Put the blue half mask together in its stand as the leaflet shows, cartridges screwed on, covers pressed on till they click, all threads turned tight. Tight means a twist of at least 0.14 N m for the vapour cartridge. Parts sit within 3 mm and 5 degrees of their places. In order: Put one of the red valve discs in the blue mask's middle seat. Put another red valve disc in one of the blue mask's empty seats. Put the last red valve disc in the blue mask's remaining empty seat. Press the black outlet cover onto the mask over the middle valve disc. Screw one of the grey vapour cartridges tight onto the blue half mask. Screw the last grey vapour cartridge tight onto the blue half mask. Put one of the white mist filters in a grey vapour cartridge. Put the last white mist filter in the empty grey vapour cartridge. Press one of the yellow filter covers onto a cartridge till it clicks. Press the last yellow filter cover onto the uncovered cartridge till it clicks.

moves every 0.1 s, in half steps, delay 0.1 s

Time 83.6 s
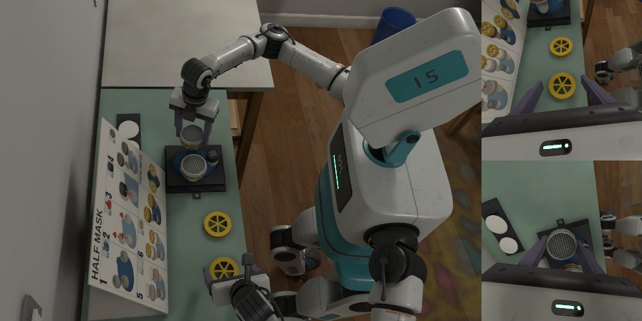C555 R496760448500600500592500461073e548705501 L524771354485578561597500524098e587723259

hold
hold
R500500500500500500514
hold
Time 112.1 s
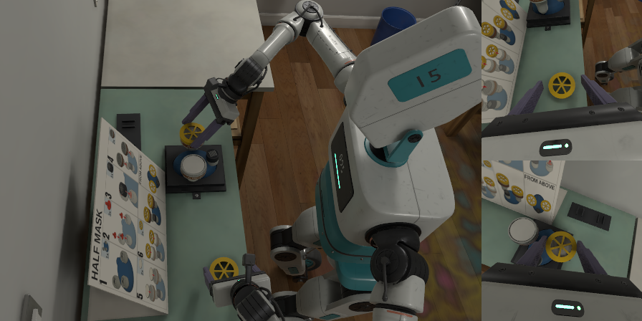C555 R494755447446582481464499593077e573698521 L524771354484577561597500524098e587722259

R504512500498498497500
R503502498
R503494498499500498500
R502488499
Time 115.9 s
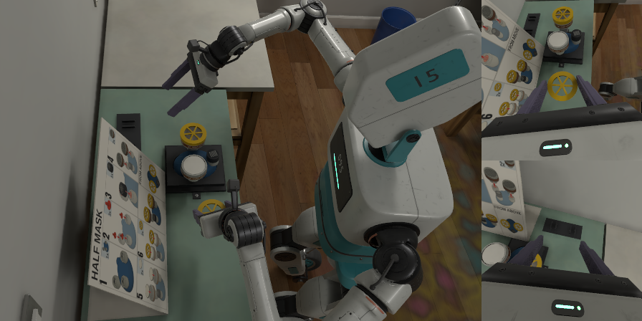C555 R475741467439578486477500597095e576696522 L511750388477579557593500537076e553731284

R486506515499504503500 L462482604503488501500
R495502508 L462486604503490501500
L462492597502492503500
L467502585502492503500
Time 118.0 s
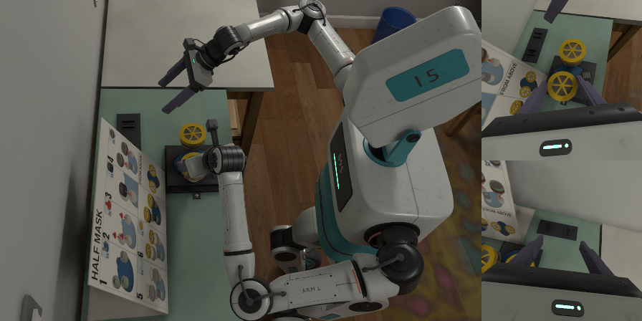C555 R472742470437577487479500598095e576697522 L498752423471580552588500548076e534728321

hold
hold
L500506500499500498500
hold
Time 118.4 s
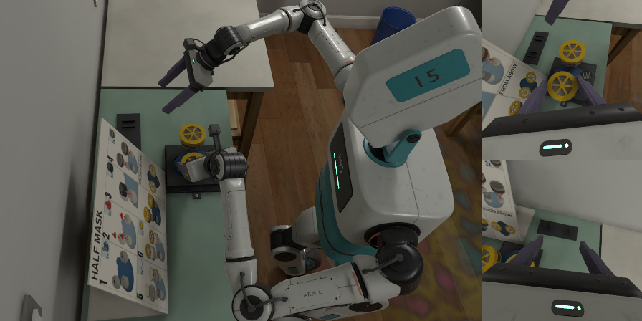C555 R473742470437577487479500598095e576697522 L498753423469578555587500548076e535730319

L500508500
L500516500497500499500
L500524500496500498500
L500536500495500496500
L500546500492500495500
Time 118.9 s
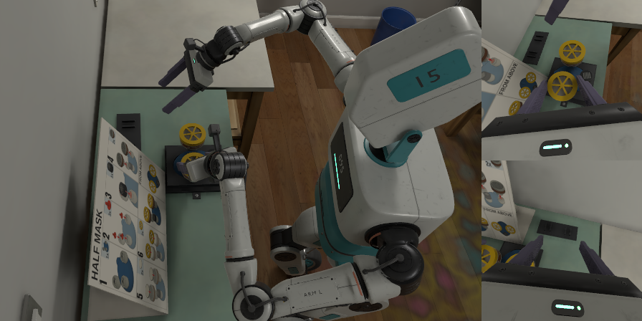C555 R473742470437577487479500598095e576697522 L498753423469578555588500548076e535730319

L500546500
hold
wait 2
L500530500495500496500
L500516500
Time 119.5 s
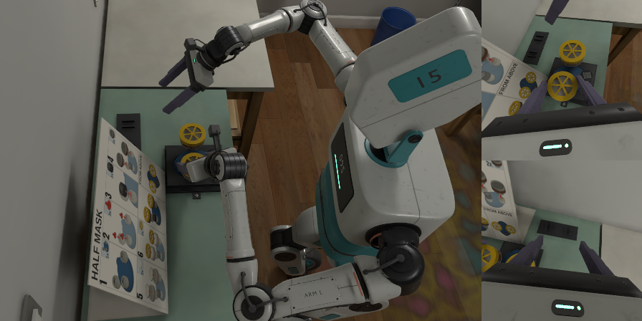C555 R473742470437577487479500598095e576697522 L498753423469577555587501548076e536730319

L501506502498500497500
L500496500
L500490500501500497500
L503486501
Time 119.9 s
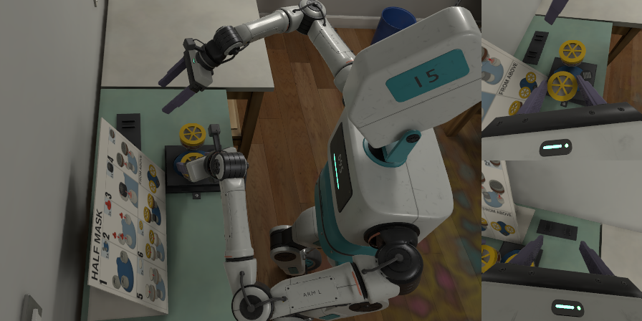C555 R472742470437577487479500598095e576697522 L498753423469578555588501548076e535730319

L503486501
hold
hold
hold
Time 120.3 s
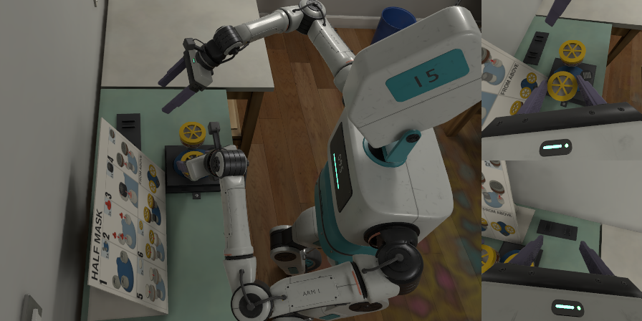C555 R472742470437577487479500598095e576697522 L498751423469578554587500549076e535729319

L502502499
L502508499
L502510499
L502508499
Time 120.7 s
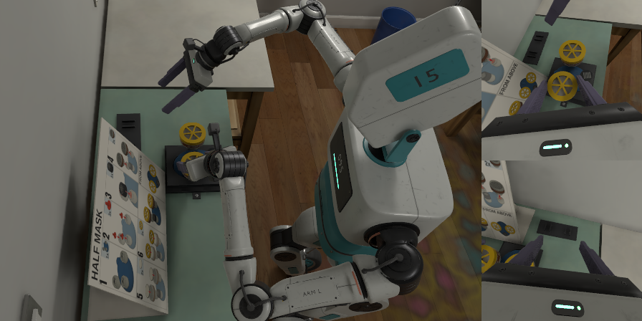C555 R472742470437577487479500598095e576697522 L498753423469578555587500549076e535729319

L502504499
L500504500500500500518
L500504500
hold
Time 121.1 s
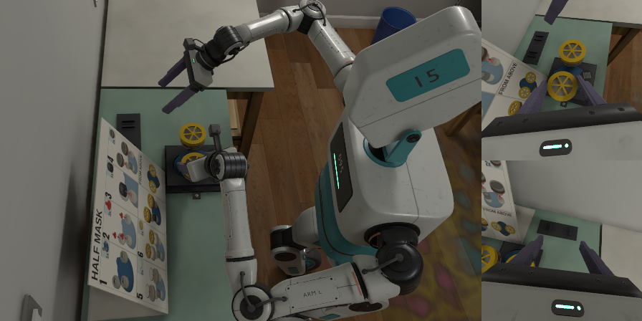C555 R473742470437577487479500598095e576697522 L498753423469578555587501549076e536730319

hold
hold
hold
hold
L499490498
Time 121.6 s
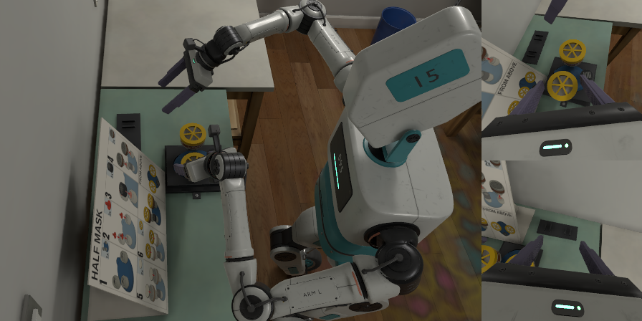C555 R472742470437577487479500598095e576697522 L498753423469578555587500549094e536730319

L496478493
L488462479500496500500
L475454461500492500500
L462460439500484500500
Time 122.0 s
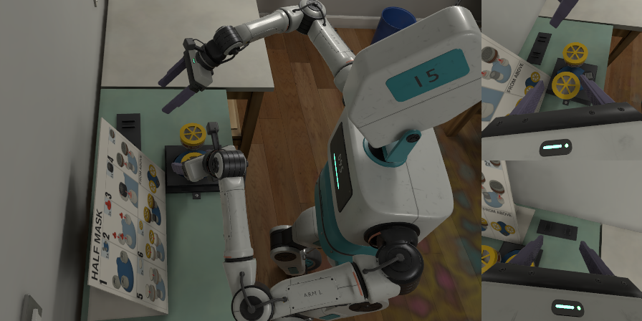C555 R472742470437577487479500598095e576697522 L496747420468578554586500550094e535727318

L450474420500476500500
L451486422503476501500
L458494432503480501500
L471500452501486502500
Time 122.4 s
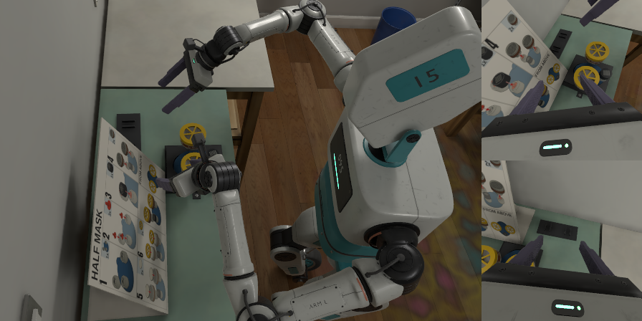C555 R472742470437577487479500598095e576697522 L486742404460577549577500563094e536724309

L483500471499490503500
R500500500 L490500487
hold
L500500500
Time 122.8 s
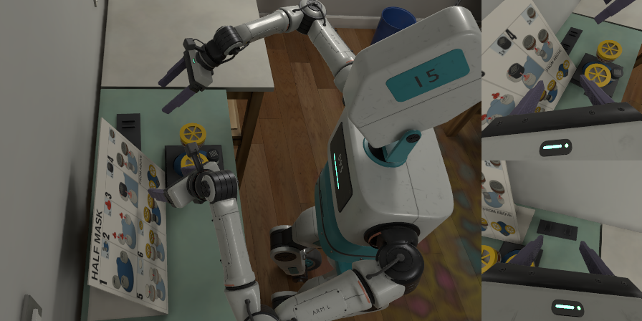C555 R472742470437577487479500598095e576697522 L483742398456577547573501568094e538724304

hold
hold
hold
hold
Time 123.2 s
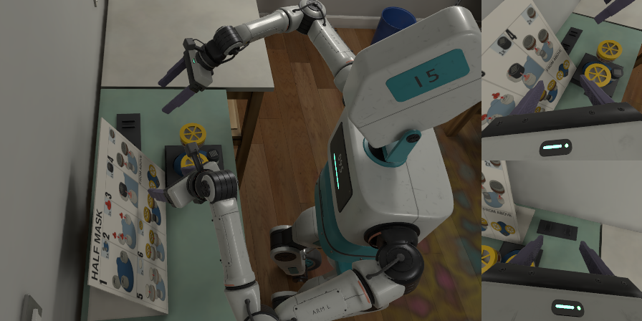C555 R472742470437577487479500598095e576697522 L483742398456577547573501568094e538724304

hold
hold
hold
hold
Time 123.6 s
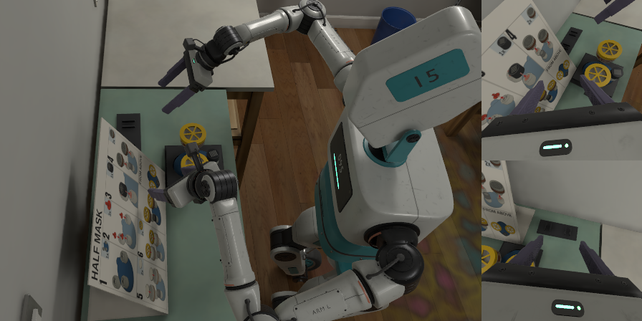C555 R472742470437577487479500598095e576697522 L483742398456577547573501568094e538724304

done
